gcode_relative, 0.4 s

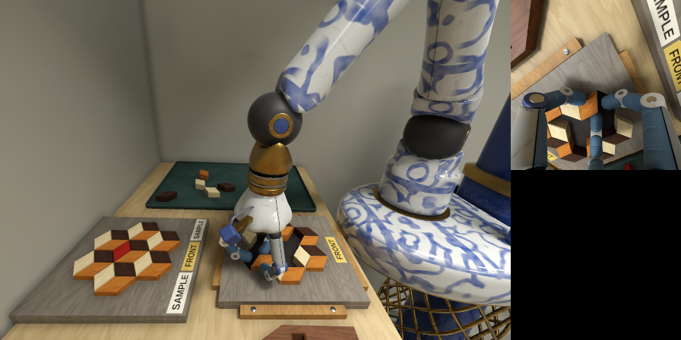R 434 162 24, 4 2 -100, 45 -89 0, 26, tips 0 -23 133, 15 9 130, -19 12 133. Base. Camera 462 467 338, -5 -91 -41, -100 3 5

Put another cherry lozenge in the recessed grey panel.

G91 G1 X-0.1 Y0.6 Z-0.4 A0.0 B0.0 C0.0 S22.9
M100 (thumb) 0.0 -2.5 1.2
M100 (middle) -2.6 3.5 1.6
